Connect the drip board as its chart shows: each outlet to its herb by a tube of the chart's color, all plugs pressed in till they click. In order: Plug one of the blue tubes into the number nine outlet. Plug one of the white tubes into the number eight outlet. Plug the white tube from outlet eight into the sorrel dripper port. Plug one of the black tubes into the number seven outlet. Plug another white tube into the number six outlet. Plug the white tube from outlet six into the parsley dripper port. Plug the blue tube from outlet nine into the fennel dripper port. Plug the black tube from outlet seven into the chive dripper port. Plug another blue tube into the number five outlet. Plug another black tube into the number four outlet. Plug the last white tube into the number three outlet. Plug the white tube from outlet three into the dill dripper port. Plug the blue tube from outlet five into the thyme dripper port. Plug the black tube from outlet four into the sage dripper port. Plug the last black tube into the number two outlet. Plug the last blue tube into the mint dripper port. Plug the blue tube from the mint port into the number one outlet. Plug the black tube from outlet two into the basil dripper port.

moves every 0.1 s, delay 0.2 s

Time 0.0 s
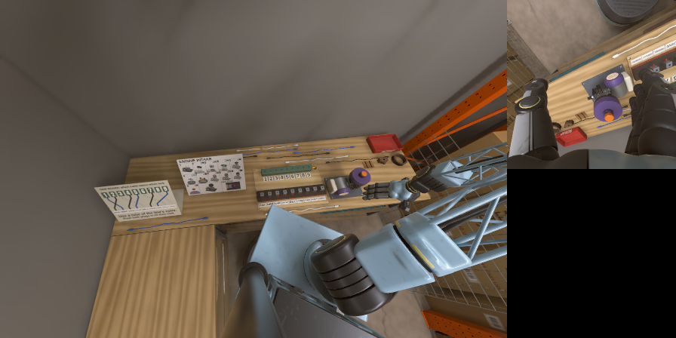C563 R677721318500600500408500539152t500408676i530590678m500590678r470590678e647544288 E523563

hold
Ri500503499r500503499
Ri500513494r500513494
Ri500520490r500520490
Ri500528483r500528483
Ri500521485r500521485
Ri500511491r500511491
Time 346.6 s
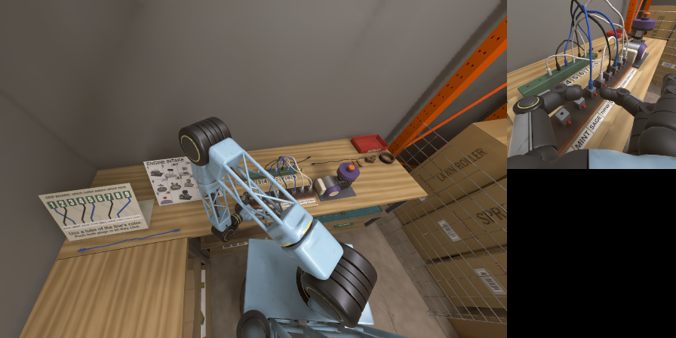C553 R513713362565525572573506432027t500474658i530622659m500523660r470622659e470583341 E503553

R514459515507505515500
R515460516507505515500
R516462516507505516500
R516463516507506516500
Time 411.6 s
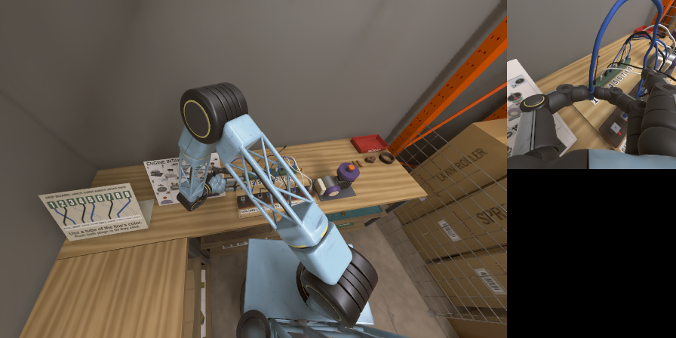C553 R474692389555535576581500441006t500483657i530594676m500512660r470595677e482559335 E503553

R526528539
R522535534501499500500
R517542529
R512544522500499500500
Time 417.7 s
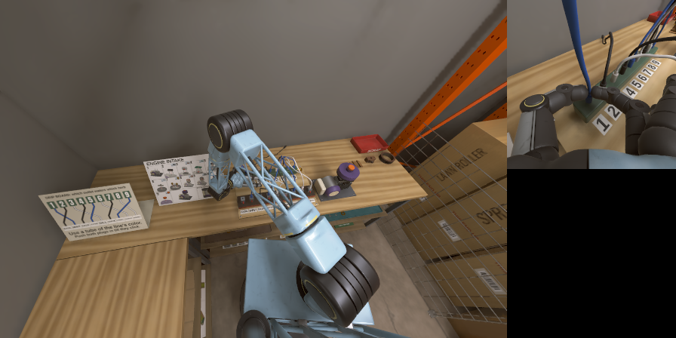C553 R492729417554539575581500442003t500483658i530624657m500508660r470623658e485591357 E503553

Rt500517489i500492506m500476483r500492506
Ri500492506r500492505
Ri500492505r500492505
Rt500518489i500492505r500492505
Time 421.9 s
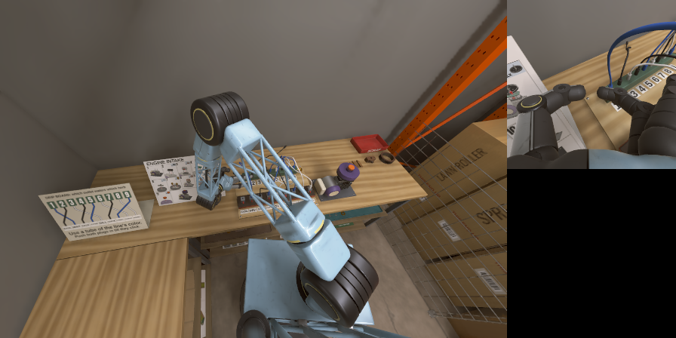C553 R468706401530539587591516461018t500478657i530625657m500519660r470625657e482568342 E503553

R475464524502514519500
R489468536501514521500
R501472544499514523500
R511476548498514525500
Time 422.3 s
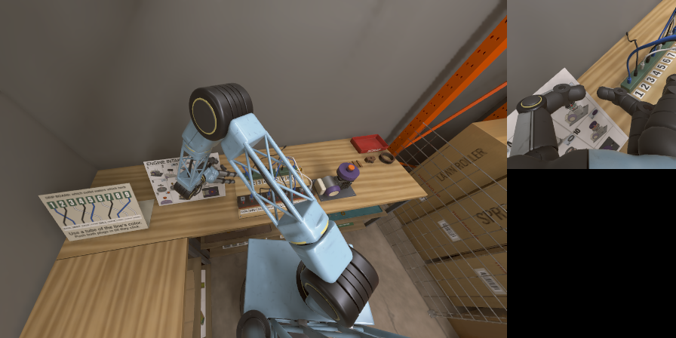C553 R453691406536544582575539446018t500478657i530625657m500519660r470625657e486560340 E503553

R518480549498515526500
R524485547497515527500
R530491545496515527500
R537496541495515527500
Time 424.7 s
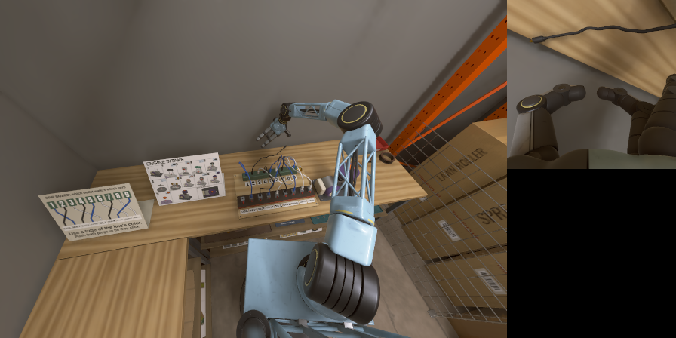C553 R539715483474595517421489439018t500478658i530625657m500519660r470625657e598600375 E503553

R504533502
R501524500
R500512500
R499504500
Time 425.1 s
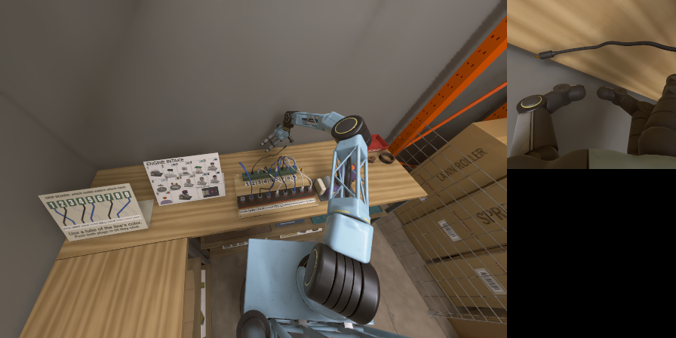C553 R546732487474595517421489439018t500478658i530625657m500519660r470625657e598614377 E503553

hold
hold
hold
R500517499500501500500
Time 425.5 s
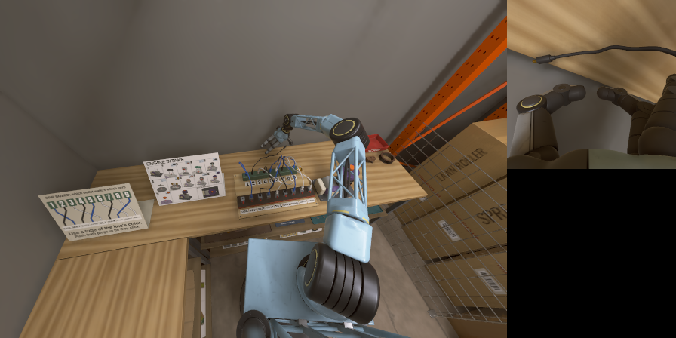C553 R546736487474595517421490439018t500478658i530625657m500519660r470625657e598616378 E503553

R500534499
R500539499
R501529499
R505515496500502499500
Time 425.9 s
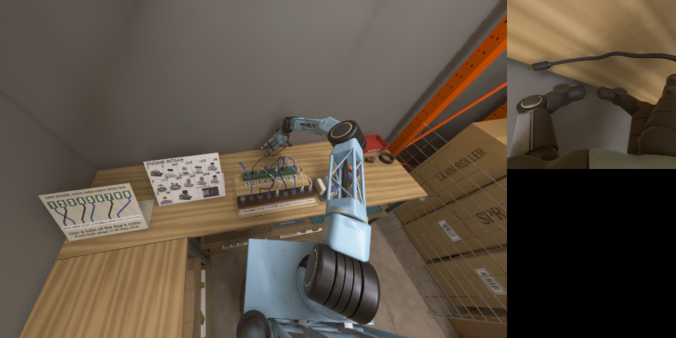C553 R546743486474595517421489440018t500478657i530625657m500519660r470625657e597621378 E503553

R511505493500503499500
R516499488500504500500e512483495
R520499484500505500500e517482493
R522499481500507500500e520480491
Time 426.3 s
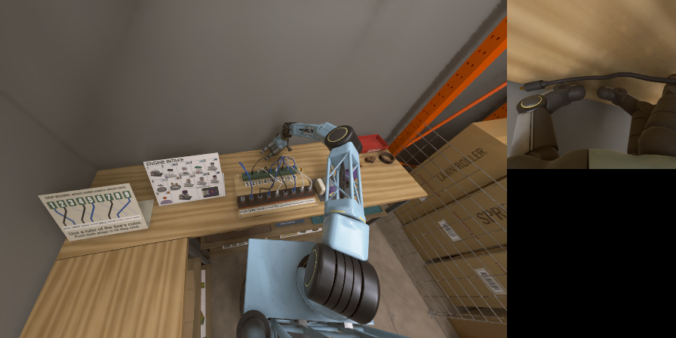C553 R548751485475595518419490442018t500478657i530625657m500519660r470625657e597625378 E503553

R523500479500507500500e518478491
R522500477500507500500e517479491
R521500477499507500500e516480490
R519499478499506500500
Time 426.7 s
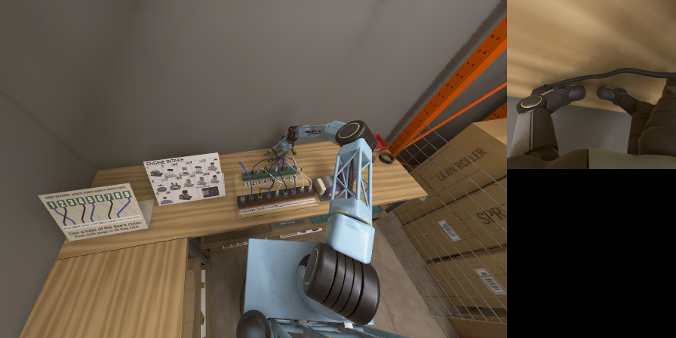C553 R557751477477595521414490450018t500478658i530625657m500519660r470625657e605616375 E503553

R517499479500506500500
R512500482500505500500
R509500488499503500500
R504499495
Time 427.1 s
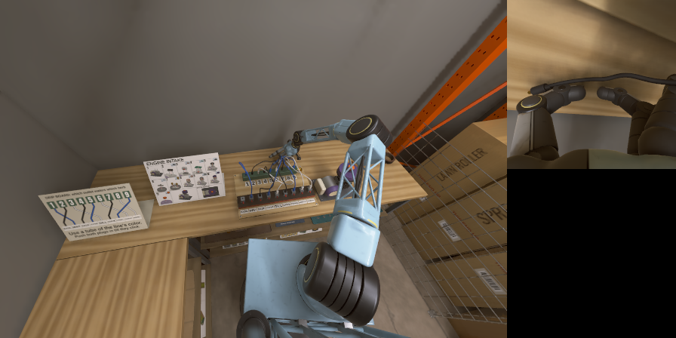C553 R565751468479595523409490459018t500478657i530625657m500519660r470625657e610607371 E503553

R500497500
R496492504500500500500
R495487506
R495479506
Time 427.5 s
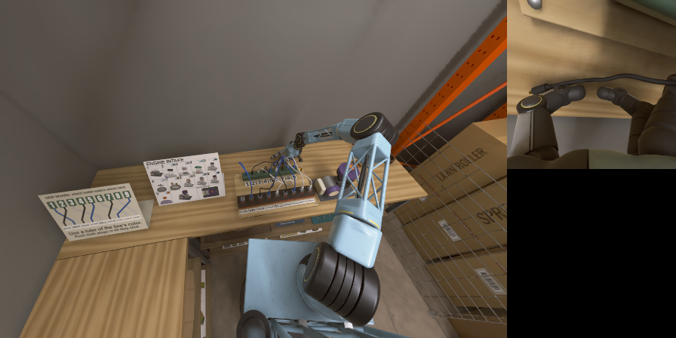C553 R568750465480595523408490461018t500478657i530625657m500519660r470625657e612605370 E503553

R496474505
R498482503
R499494501
hold
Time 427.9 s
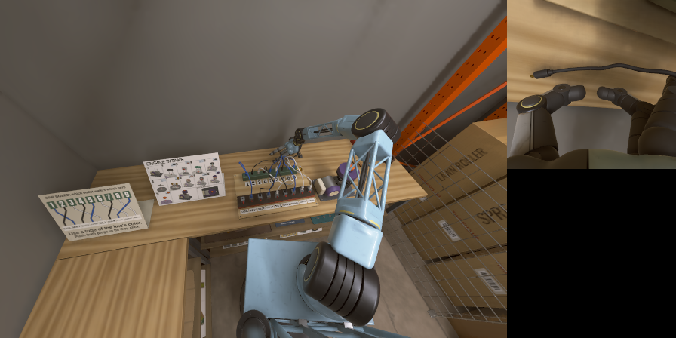C553 R566742467480595523408490462018t500478658i530625657m500519660r470625657e611600369 E503553

R500500500
hold
hold
R505487501499504500500t500498500m500502500
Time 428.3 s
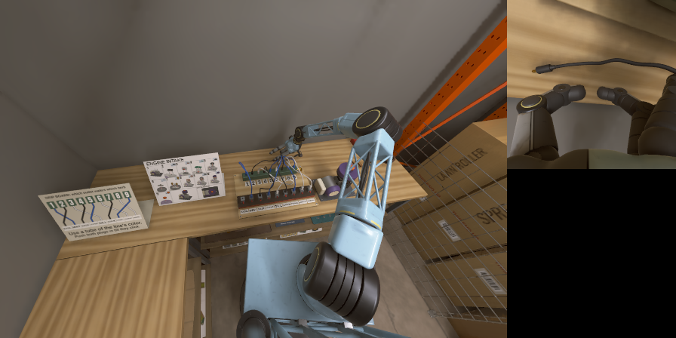C553 R566740467480595523408490461018t500478657i530625657m500519660r470625657e611599369 E503553

R510475502499509499500t500495500m500506500
R514473503498519499500
R516480503497529499500
R517485504497533498500
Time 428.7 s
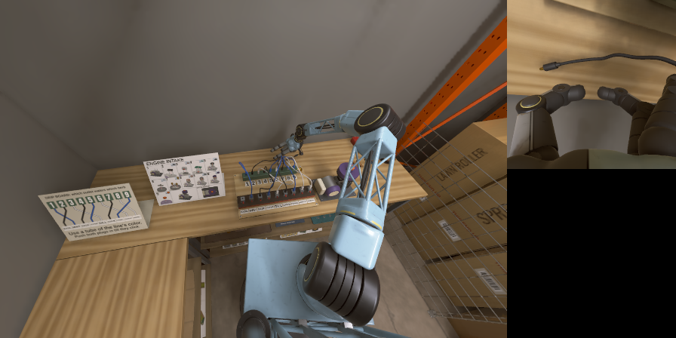C553 R568735468482595524406490468021t500477658i530625657m500521660r470625657e610594368 E503553

R517486504498534497500
R518488504500534498500
R518492504501533498500
R519505504502528498500
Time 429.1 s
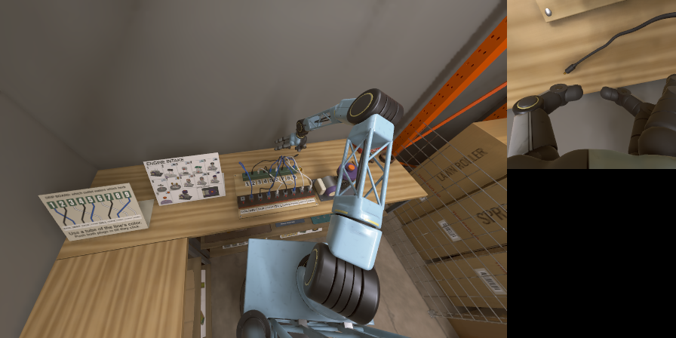C553 R576728469495597525401492515028t500474657i530625657m500525660r470625657e597581369 E503553

R518517504502521498500e479509510
R512525502501512498500e490517510
R505525501e493518509
R500516500e495511505
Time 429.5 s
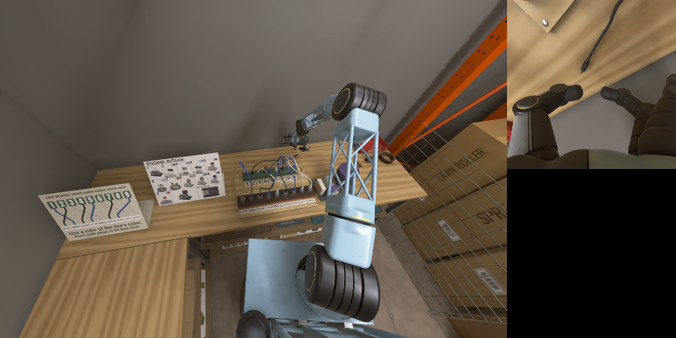C553 R584729471508596526416492554028t500474657i530625657m500525660r470625657e585579372 E503553

Re497504502
R500500500
hold
hold
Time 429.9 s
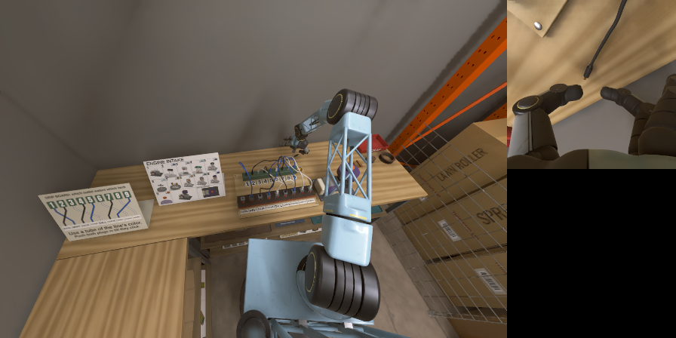C553 R585736471510596526418493557028t500474657i530625657m500525660r470625657e583584375 E503553

hold
R501513499500499500500
R500526499500498501500
R500532499
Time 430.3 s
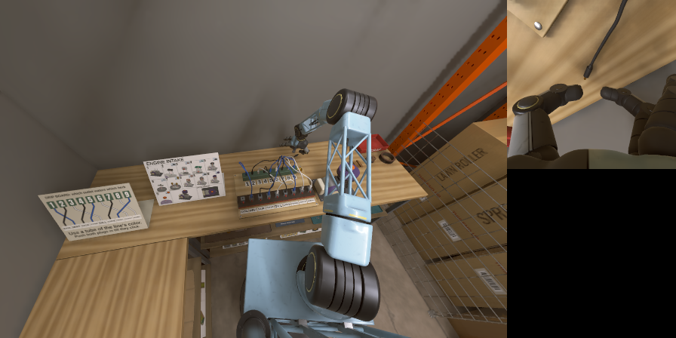C553 R585736471510596526418493557028t500474657i530625657m500525660r470625657e583584375 E503553

R501528500501499500500
R500522499
R500515500
R500507500
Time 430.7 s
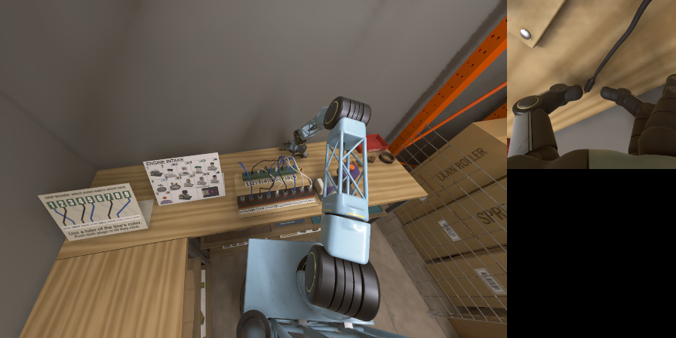C553 R585748471509596527417493555028t500474657i530625657m500525660r470625657e584593378 E503553

R499503499t500499501
hold
Rt500498502
Rt500501502m500498500
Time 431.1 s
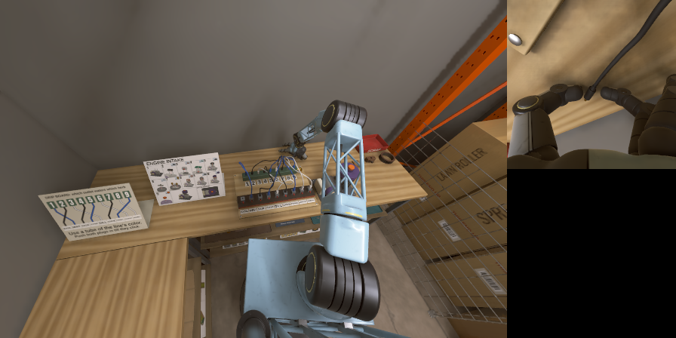C553 R585752471510596527417493555028t500474656i530625657m500525660r470625657e583596379 E503553

Rt500504502m500495500
Rm500495500
Rm500495500
Rt500503501m500495500
Rm500495500
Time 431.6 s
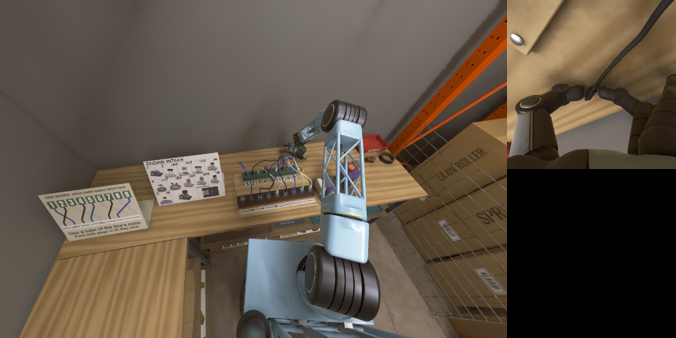C553 R585752471510596527417493555020t500477657i530625657m500521660r470625657e583596379 E503553

Rt500503501m500495500
Rt500503501m500495500
Rt500503501m500495500
Rt500499500m500499499
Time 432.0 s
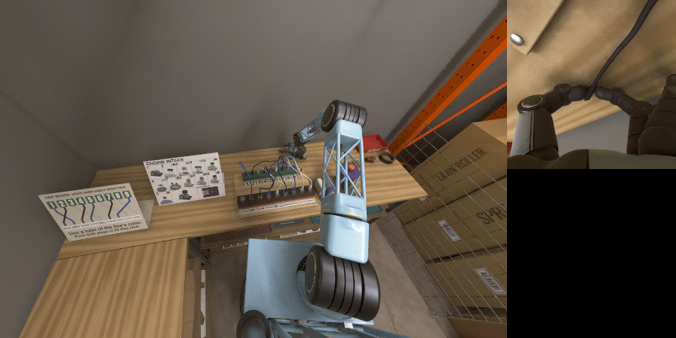C553 R585752471510596527417493555012t500480657i530625657m500515660r470625657e583596379 E503553

Rt500504497i500496503m500491494r500497503
Rt500510494i500493506m500482488r500494505
Rt500515492i500493506m500477485r500493506
Rt500514493i500492506m500480487r500492506
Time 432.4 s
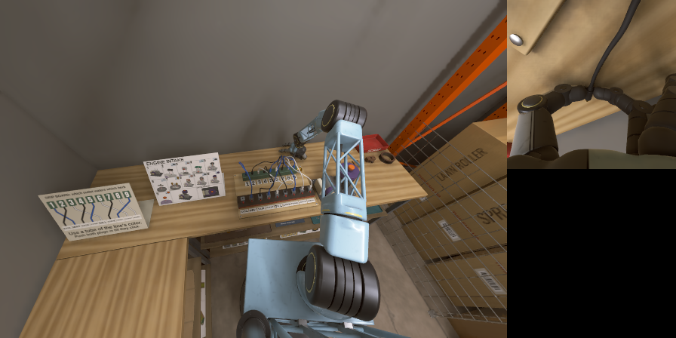C553 R585752471510596527417493555008t500480656i530622659m500512659r470623658e583596379 E503553

Rt500516492i500492506m500478487r500492506
Ri500492506r500492506
Ri500492506r500492505
Rr500492505
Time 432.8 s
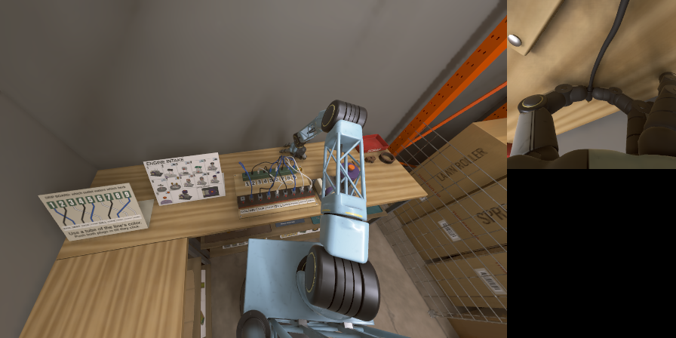C553 R585752471509596527417492555006t500481657i530617663m500511659r470614665e583596379 E503553

Ri500492505r500492505
Ri500492505r500492505
Ri500492505r500492504
hold
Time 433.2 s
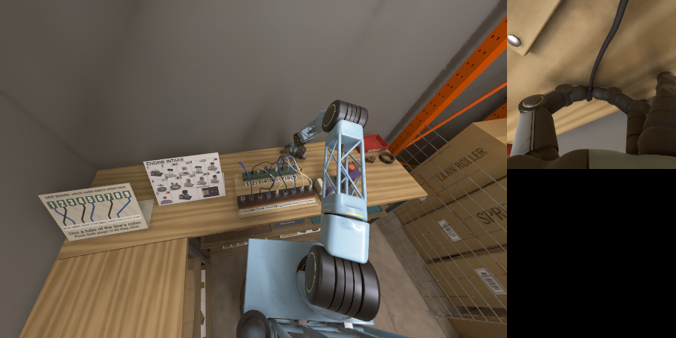C553 R585752471508596528417492555006t500482657i530615665m500511659r470604672e584596378 E503553

Ri500492505r500495502
R501501499
R502498499
R502493499i500492505r500498501
R501488500i500492505
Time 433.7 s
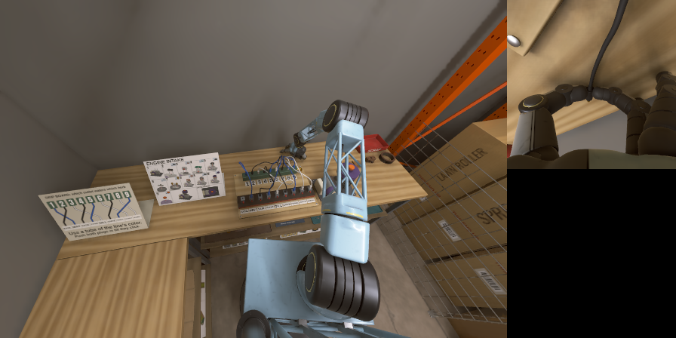C553 R585752471508596528417491555006t500482657i530613666m500511659r470596675e584596378 E503553

R500481500i500492505m500479487r500498501
R500478500t500511494i500492505m500484491r500497501
R501485499t500508496i500491504m500489495r500495502
Rt500507496i500492504m500490495r500498501
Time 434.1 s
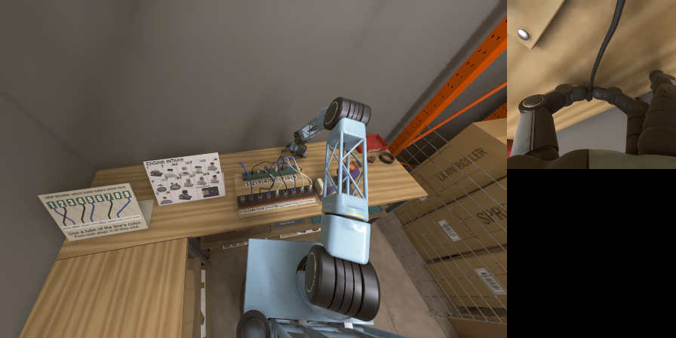C553 R585747471509596527417492555006t500482657i530604671m500511659r470595676e584592377 E503553

Rr500501500
Rm500490495
hold
hold
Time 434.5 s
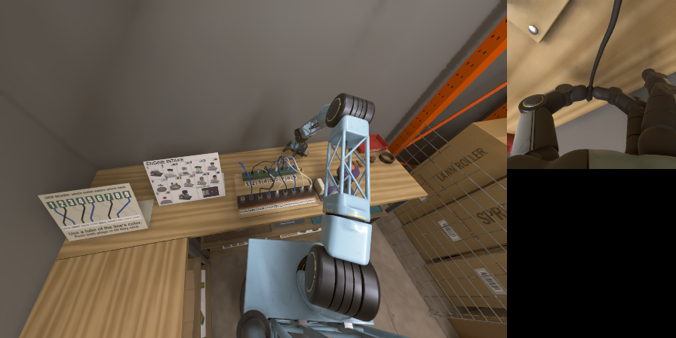C553 R586743471509596527417492555006t500482657i530595676m500511660r470592677e584589376 E503553

R496489498
R492476496
R486460495t500508495i500501499m500489494r500501499
R480451495t500507496m500490495
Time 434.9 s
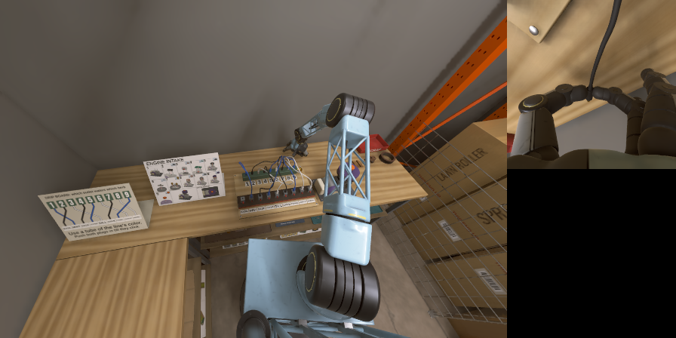C553 R585741470509596527417492555006t500482657i530594677m500511660r470593677e584587375 E503553

R475443496499500500500t500508495m500489494
R471440496t500510494m500486492
R470439497t500511493m500484491
R469439498t500513492m500481489
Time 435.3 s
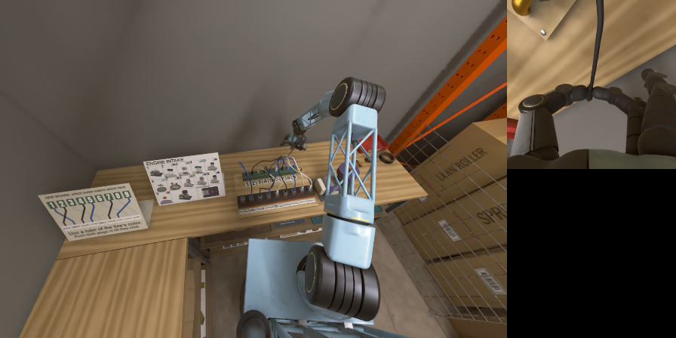C553 R577721469509596528417492555006t500482657i530595676m500511660r470594676e580571370 E503553

R470439498t500514491m500479487e485465480
R469439497t500516490m500477486
R468440497
R468441496t500517490m500476486
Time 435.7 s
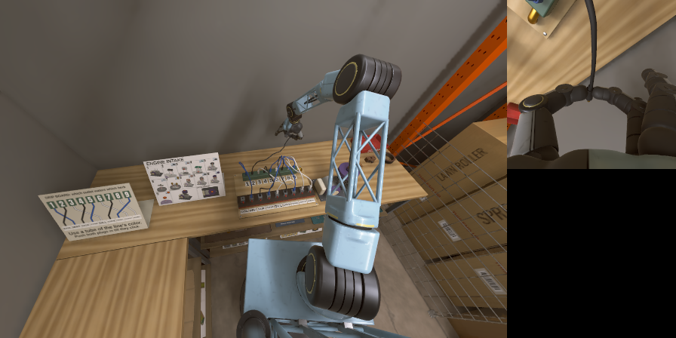C553 R564695468509596528417493555006t500482657i530595676m500511659r470594676e574554360 E503553

R466442492m500476485
R462445486
R457453478
R455461472500498499500
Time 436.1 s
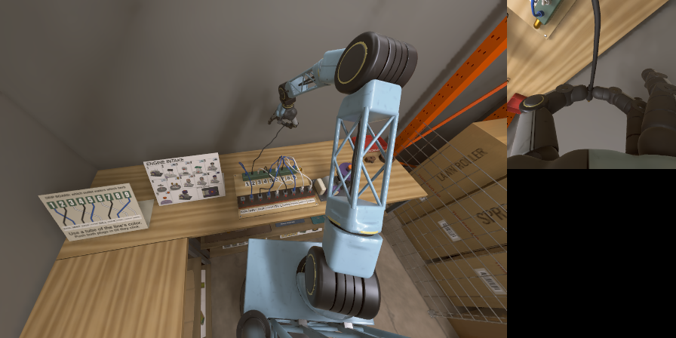C553 R550669465509596527416493555006t500482658i530595676m500511660r470594676e568541351 E503553

R452471464500492495500
R451481457501484491500
R451490453502477486500t500515490i500499501m500478486
R453496452502473482500m500479487r500499501
